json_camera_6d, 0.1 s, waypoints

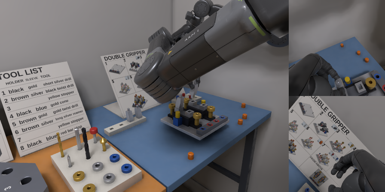R 164 -200 991, 4 93 36, -80 -18 57, 20, tips 15 29 124, 24 64 126, 6 65 125, -10 41 66, -21 39 59. L 198 -44 827, 25 96 10, -76 26 -60, 6, tips 15 -32 124, 15 -61 125, 7 -45 63, -10 -43 56, -22 -41 51. Base. Camera 425, -4 -93 -36
{"right": {"position": [0.164, -0.200, 0.991], "rotation": [-0.598, 0.314, -0.737, -0.800, -0.182, 0.572], "gripper": 0.020, "thumb": [0.015, 0.029, 0.124], "index": [0.024, 0.064, 0.126], "middle": [0.006, 0.065, 0.125], "ring": [-0.010, 0.041, 0.066], "little": [-0.021, 0.039, 0.059]}, "left": {"position": [0.198, -0.044, 0.827], "rotation": [0.600, -0.080, -0.796, -0.758, 0.261, -0.598], "gripper": 0.006, "thumb": [0.015, -0.032, 0.124], "index": [0.015, -0.061, 0.125], "middle": [0.007, -0.045, 0.063], "ring": [-0.010, -0.043, 0.056], "little": [-0.022, -0.041, 0.051]}, "base": [0.000, 0.000, 0.000]}

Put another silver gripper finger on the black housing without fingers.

{"right": {"position": [0.163, -0.200, 0.991], "rotation": [-0.598, 0.314, -0.737, -0.800, -0.182, 0.572], "gripper": 0.021, "thumb": [0.015, 0.028, 0.125], "index": [0.024, 0.064, 0.126], "middle": [0.006, 0.064, 0.125], "ring": [-0.010, 0.041, 0.065], "little": [-0.021, 0.039, 0.060]}, "left": {"position": [0.199, -0.038, 0.829], "rotation": [0.590, -0.077, -0.803, -0.767, 0.257, -0.588], "gripper": 0.000, "thumb": [0.017, -0.052, 0.117], "index": [0.018, -0.043, 0.118], "middle": [0.007, -0.045, 0.063], "ring": [-0.010, -0.043, 0.056], "little": [-0.021, -0.040, 0.052]}, "base": [0.000, 0.000, 0.000]}
